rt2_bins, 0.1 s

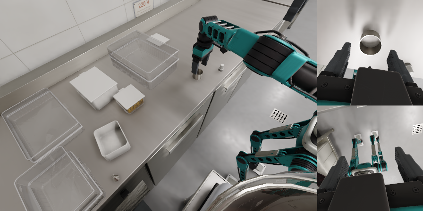R 380 -115 303, 0 0 -100, 0 -100 0, 94. L 595 114 68, 0 0 -100, 0 -100 0, 74. Camera 311 676 589, 42 -40 -81, -72 -69 -4

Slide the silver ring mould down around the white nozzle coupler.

0 128 128 128 128 128 128 0 128 128 119 128 128 128 54
